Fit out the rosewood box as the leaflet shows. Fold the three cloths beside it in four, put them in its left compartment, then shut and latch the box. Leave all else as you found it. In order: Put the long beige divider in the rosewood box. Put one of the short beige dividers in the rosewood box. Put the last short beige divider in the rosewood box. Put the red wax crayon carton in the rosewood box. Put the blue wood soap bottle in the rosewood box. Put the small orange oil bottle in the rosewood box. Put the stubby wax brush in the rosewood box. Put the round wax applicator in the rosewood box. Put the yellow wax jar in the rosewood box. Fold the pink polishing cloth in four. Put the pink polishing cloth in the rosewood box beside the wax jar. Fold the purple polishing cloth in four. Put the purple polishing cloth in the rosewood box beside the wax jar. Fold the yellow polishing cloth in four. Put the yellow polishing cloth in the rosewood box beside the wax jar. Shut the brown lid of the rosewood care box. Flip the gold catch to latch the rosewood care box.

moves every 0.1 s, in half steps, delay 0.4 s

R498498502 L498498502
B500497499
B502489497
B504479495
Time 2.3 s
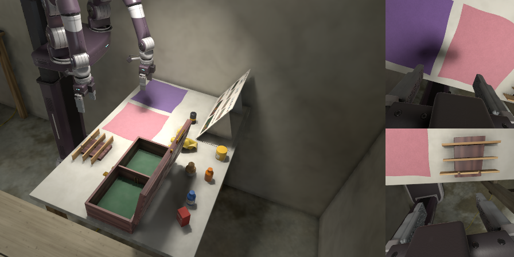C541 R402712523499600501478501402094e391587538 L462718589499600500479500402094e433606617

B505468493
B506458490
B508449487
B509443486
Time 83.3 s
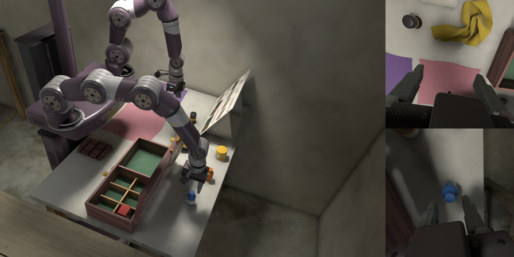C541 R527740435500600500594500465045e480631444 L501712544500600500464500407094e477590545

R498526500
R498518498
R498510498
R498504500
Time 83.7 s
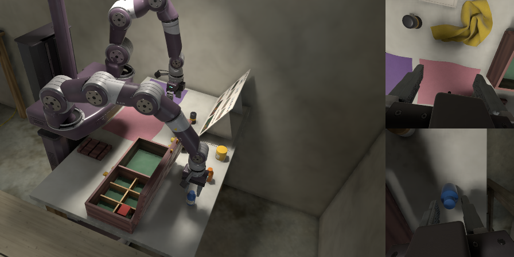C541 R528745435500600500594500465042e481636444 L501712544500600500464500407094e477590545

hold
hold
hold
R498498498500500500495
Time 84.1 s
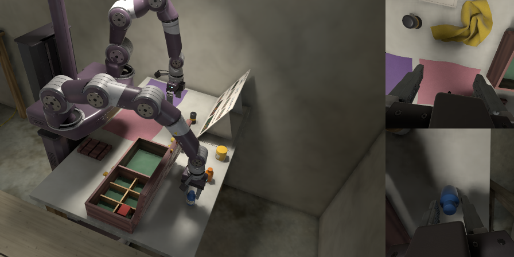C541 R528749435500600500594500465042e482640443 L501712544500600500464500407094e477590545

hold
R498498500500500500495
hold
R498498500500500498495
hold
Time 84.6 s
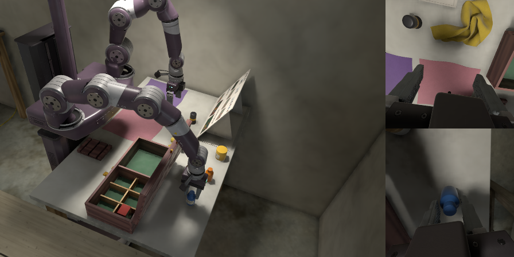C541 R528749435500600500594500465037e482640444 L501712544500600500464500407094e477590545

R498498500500500500495
hold
R496502501500500500495
hold
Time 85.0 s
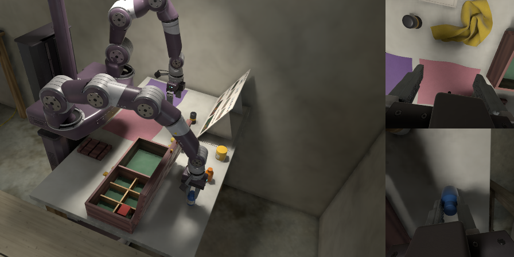C541 R528749435500600500594500465027e482640444 L501712544500600500464500407094e477590545

R496504499500500500495
R496504499502500500504
hold
hold
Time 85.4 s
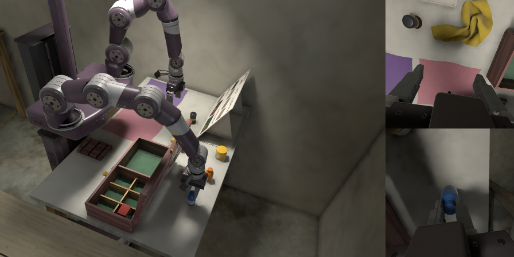C541 R528749435500600499594499465023e482640444 L501712544500600500464500407094e477590545

hold
hold
hold
hold
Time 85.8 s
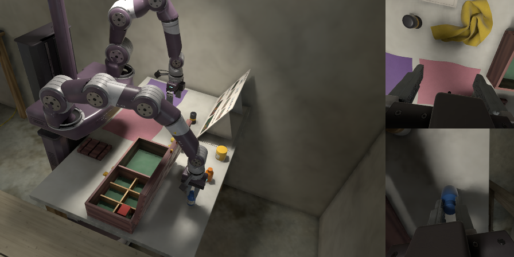C541 R528749435501600500594499465022e481639443 L501712544500600499464499407094e477590545

R496498501
R496490501
R498474498
R497456496
R493436493498500500500
R490422487
R489410483500500498500
R489406483500500498500
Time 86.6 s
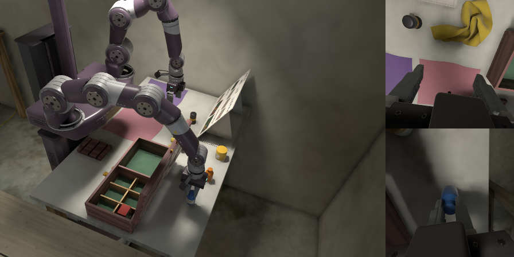C541 R528747435501600500594499465022e481637443 L501712544500600500464500407094e477590545

R489404483500500498500
R487404482498500498500
R485404478498500498500
R480404477499500496500
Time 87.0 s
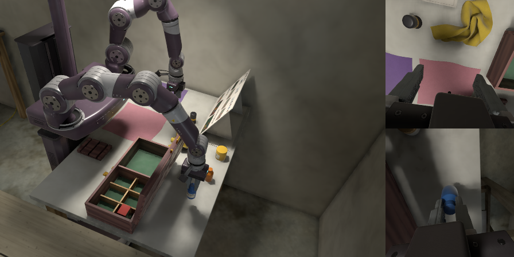C541 R527732432502600499594498465022e477624443 L501712544500600500464499407094e477590545

R478406475499500496500
R474408474497500496500
R474408472497500494500
R474408474497500494500
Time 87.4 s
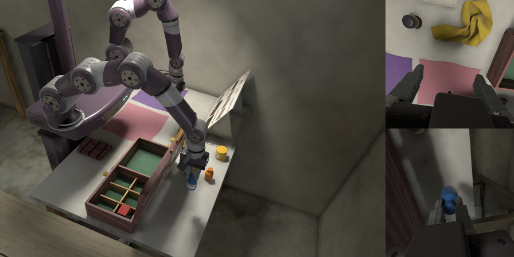C541 R524712429504600498594495465022e470609442 L501712544500600500464499407094e477590545

R472408474497500494500
R470412476497500496500
R459426482
R444444492500500500500
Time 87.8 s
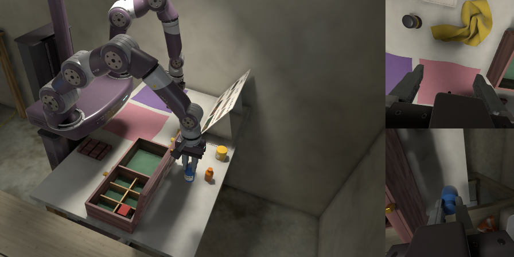C541 R520693423509600497593491465022e460596441 L501712544500600500464499407094e477590545

R426466503500500502500
R411482513503500504500
R402492519503500508500
R400494519503500508500
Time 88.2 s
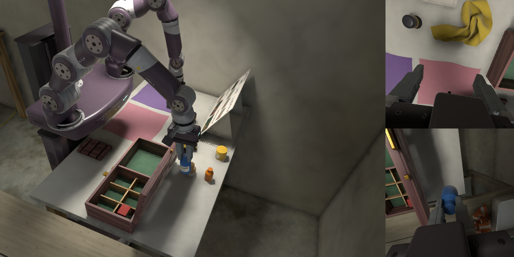C541 R514676418512599495593487466022e449587442 L501712544500600500464500407094e477590545

R404498520501500508500
R408506520501500508500
R421524516503500508500
R439544513503500508500
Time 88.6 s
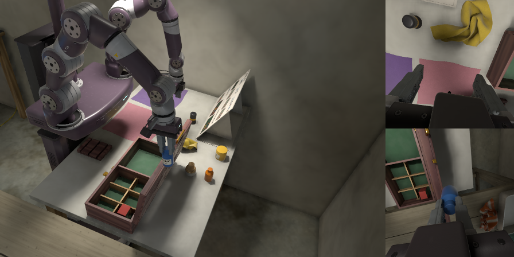C541 R497671420511599497593489465022e435579445 L501712544500600500464500407094e477590545

R459568508
R475586506501500506500
R479592505e556526471
R481592507501500504500e560530469
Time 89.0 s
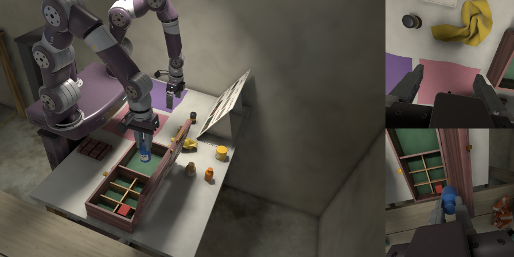C541 R479673424506600498594493465022e424575449 L501712544500600500464500407094e477590545

R482592505e564538466
R484594504500500502500
R488594504
R494594503
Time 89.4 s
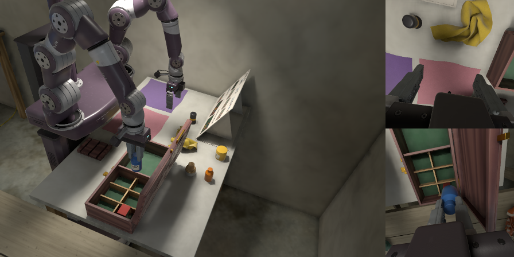C541 R472690425502600499594498465022e431578445 L501712544500600500464500407094e477590545

R498588500
R498580500
R498562500
R496540501
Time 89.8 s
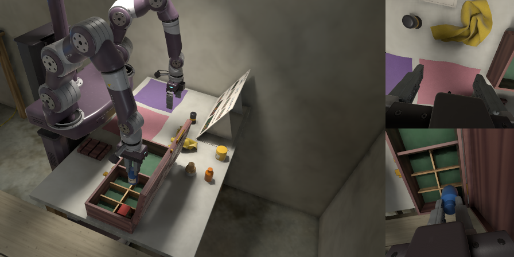C541 R469710426500600500594500465022e445588438 L501712544500600500464500407094e477589545

R498516500
hold
hold
hold
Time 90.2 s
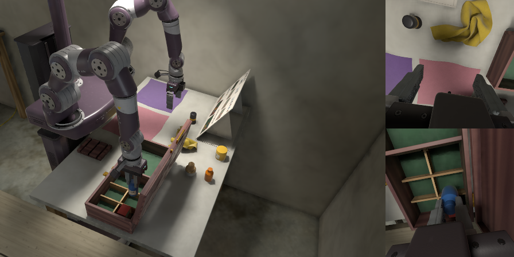C541 R469727426500600500594500465022e456601433 L501712544500600500464500407094e477589545

R498506500
R498516500
R498530500
R500540500
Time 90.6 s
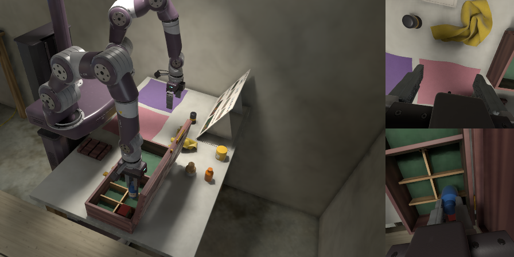C541 R469729426500600500594500465022e457603432 L501712544500600500464500407094e477589545

R500546500
R498548500
R496540501
R498530500
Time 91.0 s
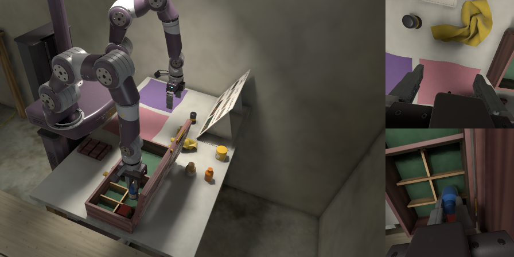C541 R469733426500600500594500466022e459606431 L501712544500600500464500407094e477589545

R498522500
R498514500
R498508500
R498504500
